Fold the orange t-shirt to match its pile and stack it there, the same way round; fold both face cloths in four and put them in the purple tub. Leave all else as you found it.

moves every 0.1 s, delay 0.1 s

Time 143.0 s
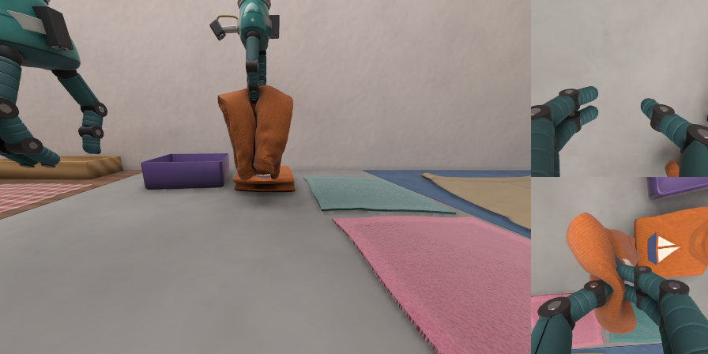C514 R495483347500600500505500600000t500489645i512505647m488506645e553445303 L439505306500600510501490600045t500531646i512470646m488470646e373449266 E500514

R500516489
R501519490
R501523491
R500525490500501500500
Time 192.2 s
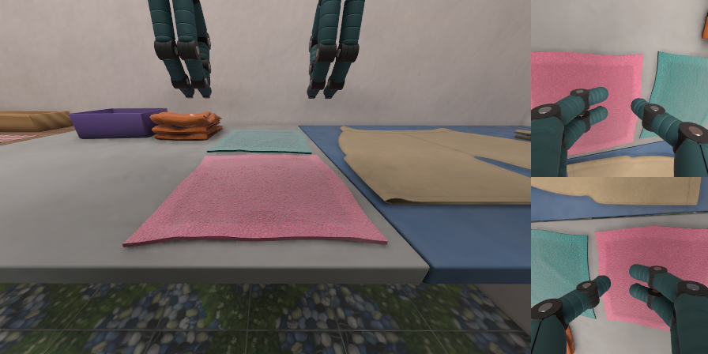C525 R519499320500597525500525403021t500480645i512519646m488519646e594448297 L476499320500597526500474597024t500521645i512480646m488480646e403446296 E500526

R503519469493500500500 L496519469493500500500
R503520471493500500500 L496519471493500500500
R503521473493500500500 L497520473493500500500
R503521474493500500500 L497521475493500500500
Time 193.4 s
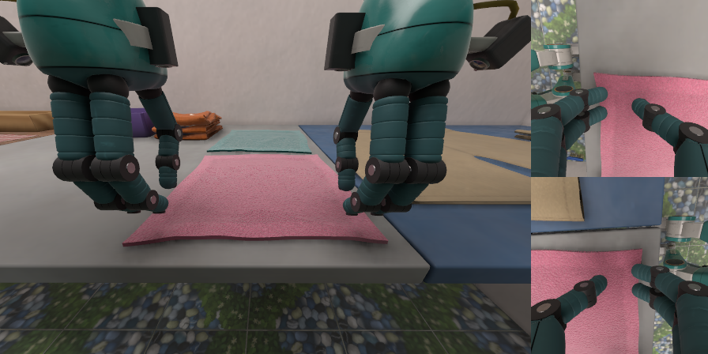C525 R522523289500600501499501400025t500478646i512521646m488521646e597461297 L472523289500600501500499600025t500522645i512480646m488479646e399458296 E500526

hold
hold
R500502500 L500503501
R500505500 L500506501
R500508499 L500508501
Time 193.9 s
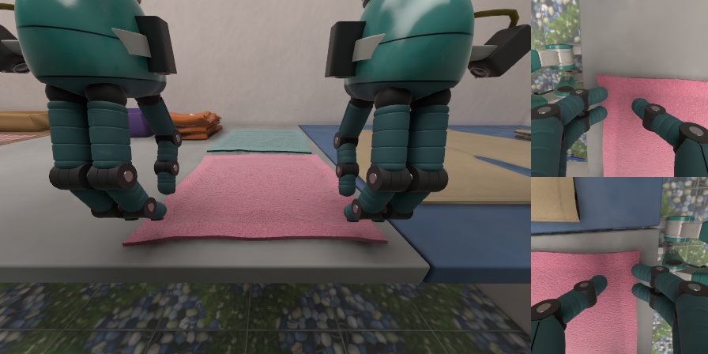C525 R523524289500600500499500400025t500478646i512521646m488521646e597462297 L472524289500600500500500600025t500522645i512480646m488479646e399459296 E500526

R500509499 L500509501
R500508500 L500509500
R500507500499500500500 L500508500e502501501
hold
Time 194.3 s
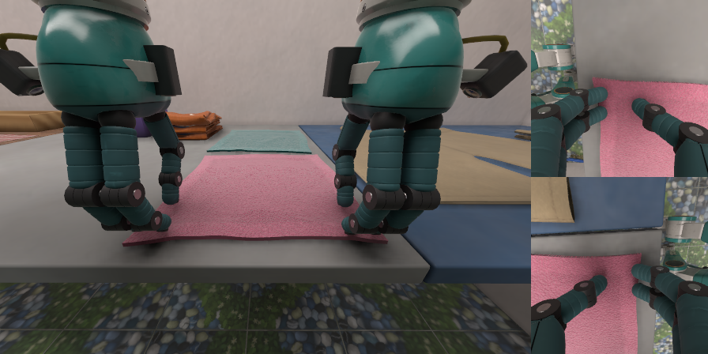C525 R522527289500600500499500400025t500478646i512521646m488521646e597464297 L472528289500600500500500600025t500522645i512480646m488479646e399462296 E500526

R500501500
hold
hold
hold
R500501500 L500501500
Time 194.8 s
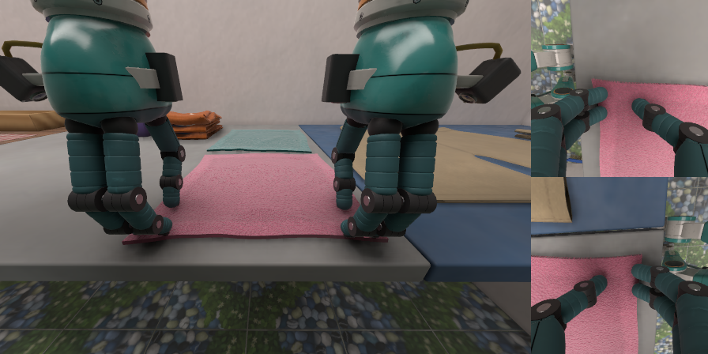C525 R522528289500600500499500400025t500478646i512521646m488521646e597465297 L472528289500600500500500600025t500522645i512480646m488479646e399461297 E500526

R500502500 L500502500
R500502500 L500503500
R500502500 L500503500
hold
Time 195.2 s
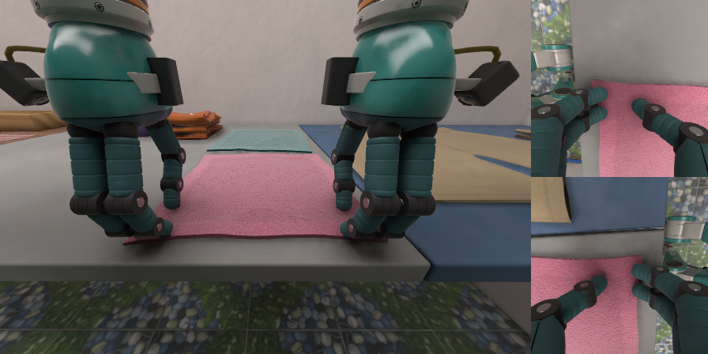C525 R522528289500600500499500400025t500478646i512521646m488521646e597465297 L472529289500600500500500600025t500522645i512480646m488480646e399461297 E500526

L500502500
Rt500499500 Li500499501
hold
Lt500501501m500499501
hold
R500502501t500503500i500497500m500497500 Lt500497500i500504500m500503500
R500502502t500504500i500496500m500496500 L500502502t500495500i500505500m500505500
R500502504t500504500i500496500m500496500 L500502504t500495500i500505500
R500502505t500504500i500496500m500496500 L500502505t500495500i500505500m500504500
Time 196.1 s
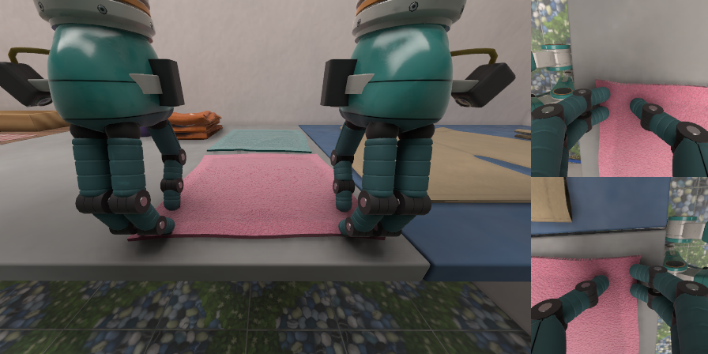C525 R522528289500600500500500400020t500481645i512518646m488518646e597465297 L472529290500600500500500600019t500519645i512483646m488483646e399461297 E500526

R500502505t500504500i500496500m500496500 L500502504t500495500i500505500m500504500
R500502505t500504500i500496500m500496500 L500502504t500495500i500505500m500504500
R500502505t500503501i500496501m500496501 L500502505t500495500i500505500m500504500
R500502505t500503500i500496500m500495500 L500502505t500495500i500505500m500504500
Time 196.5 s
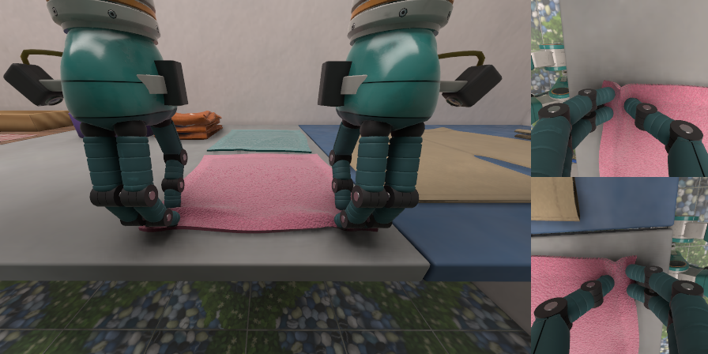C525 R522528291500600499500499400011t500486645i512514646m488515647e597465297 L472529292500600500500500600009t500513645i512488647m488487646e399461297 E500526

R501502505t500504501i500495500m500494500 L499502505t500496500i500505500m500505500
Rt500504500i500494499m500493499 Lt500496500i500506500m500505500
Rt500504500i500495500 Lt500496500i500506499m500505500
R501502501t500505500i500495500m500493499 Lt500499500i500502499m500506500
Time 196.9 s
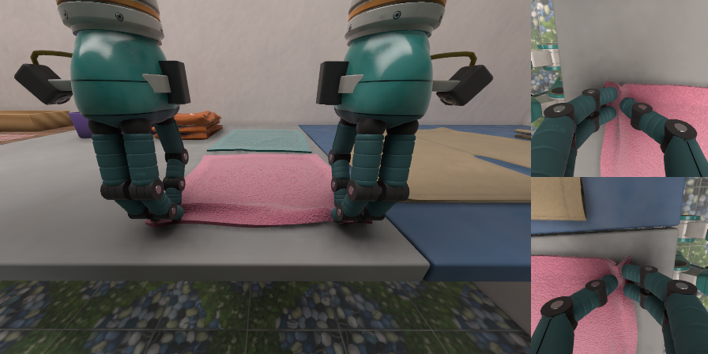C525 R522528292500600499500499400003t500490646i512510646m488511647e598465297 L472529293500600500501500600002t500509646i512490648m488489647e399461297 E500526

Rt500501500i500495500 Lt500500499m500507499
Ri500494499m500494499 Lm500505499
Rt500500499i500493499m500493499 Lt500488495i500511496m500510495
Ri500493499m500493499 Lt500477489i500519492m500517491
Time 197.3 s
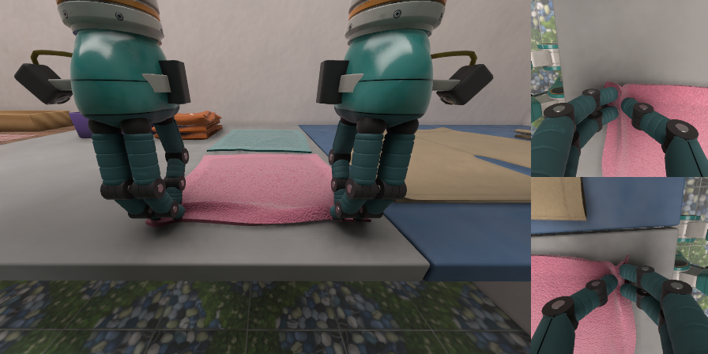C525 R522528292500600500499500400001t500489646i512507647m488507647e598465297 L472529293500600500501500600002t500510645i512490647m488492648e399461297 E500526

Rt500503499i500498499m500498499 L499502501t500470482i500525487m500523487
Rt500514494i500491495m500491495
Rt500525487i500483490m500483490
Rt500531481i500476487m500478487
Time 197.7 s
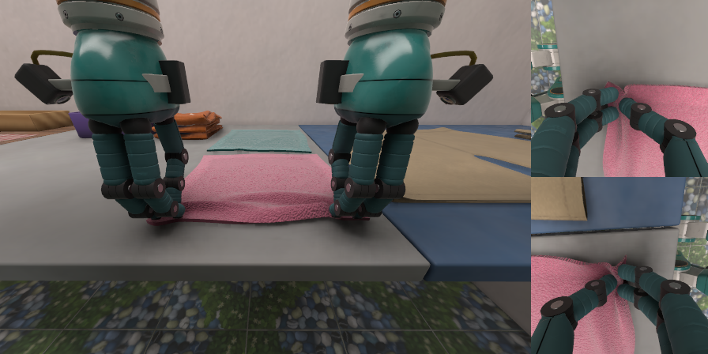C525 R522528292500600500499500400000t500489646i512506647m488504646e598465297 L472529293500600500500500600000t500508645i512491647m488493647e399461296 E500526

hold
Rm500481489
R501498501t500529482 L500498501
R501492502 L499492502
R501487504499500499500i500476487 L499486503499500500500
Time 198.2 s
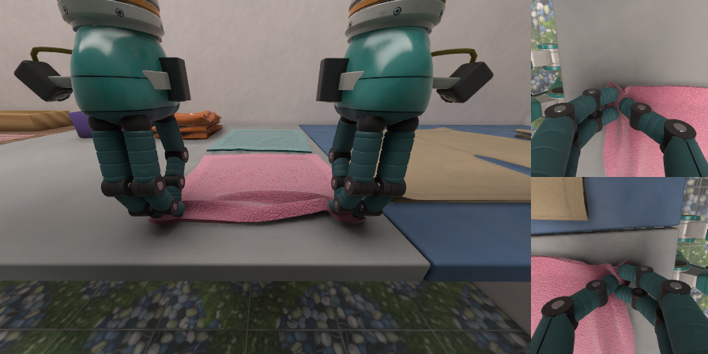C525 R522527293500600500500500400000t500490646i512506647m488501645e598465297 L472528293500600500500500600000t500508645i512491647m488493647e399461296 E500526

R501482506498499499500 L499481505498500500500
R501480509497500500500 L499480508497500501500
R501480512497500500500 L499479510496500501500
R501480515496500500500 L500479513496500500500
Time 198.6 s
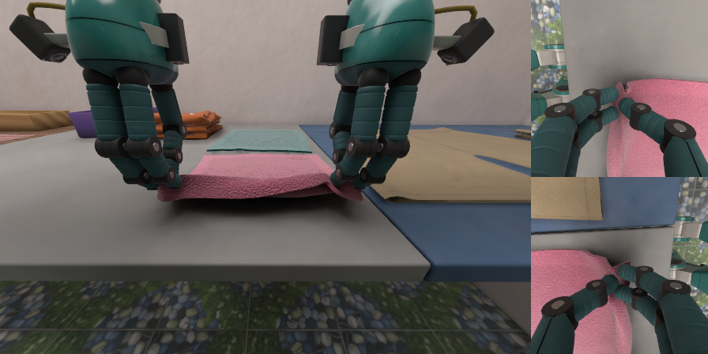C525 R523519296500600496500496400000t500490646i512506647m488501645e598461297 L472520296500600497501503600000t500508645i512491647m488493647e398457296 E500526

R500481518496500500500 L499480517496500500500
R501485520495500499500 L499484520495500500500e504493501
R501489521494500499500 L500489521494500500500e504495502
R501493521495500500500 L500493520494500500500
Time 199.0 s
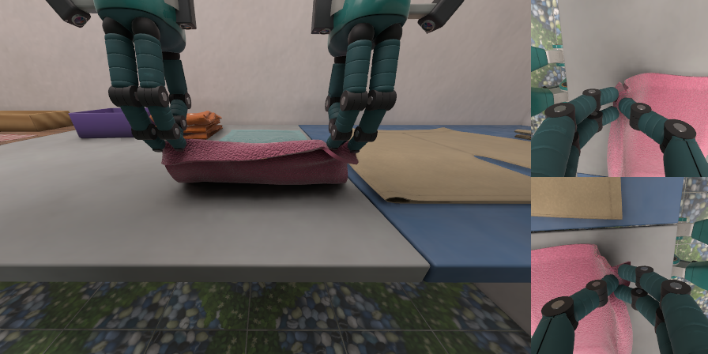C525 R523512303501599489500489401000t500490646i512506647m488501645e597458297 L472512304500599490500510599000t500508645i512491647m488493647e399454296 E500526

R500496519495500500500 L499495519494500500500
R500497517495500500500 L499497517495500500500
R501498515497500500500 L499499514497500501500
R501500509498500499500 L500500510498500501500
